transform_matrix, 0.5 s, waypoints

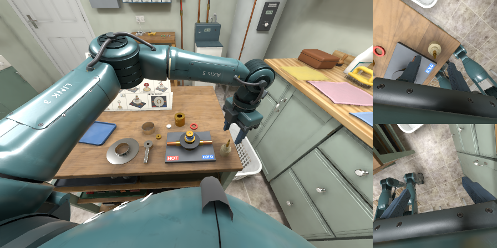R 311 -439 256, 0 0 -100, 0 -100 0, 110. L 417 -97 127, -1 1 -100, -85 -52 1, 57. Base. Head 10 46. Camera 109 14 468, 69 12 -72, 17 -99 0
right matrix: 1.000 0.000 0.000 0.311 0.000 -1.000 0.000 -0.439 0.000 0.000 -1.000 0.256; gripper: 0.110
left matrix: 0.522 -0.853 -0.011 0.417 -0.853 -0.522 0.005 -0.097 -0.010 0.006 -1.000 0.127; gripper: 0.057
base: 0.000 0.000 0.000
head: 0.169 0.798

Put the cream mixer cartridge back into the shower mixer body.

right matrix: 1.000 0.000 0.000 0.311 0.000 -1.000 0.000 -0.438 0.000 0.000 -1.000 0.256
left matrix: 0.523 -0.852 -0.002 0.417 -0.852 -0.523 0.007 -0.097 -0.007 -0.002 -1.000 0.030
